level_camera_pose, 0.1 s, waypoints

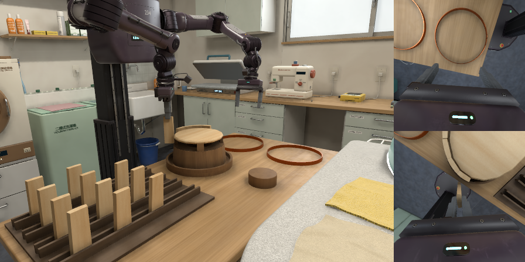R -121 221 1080, 0 99 10, -6 10 -99, 11. L 239 230 1316, -11 98 -18, -84 0 55, 100. Base. Camera 401, -1 26 97, 100 3 0
R470555520500599510494510401011 L560557579489598482416500555100 B500500500

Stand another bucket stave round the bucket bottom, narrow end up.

R487555533503599510470511405000 L560557579489598482416501555100
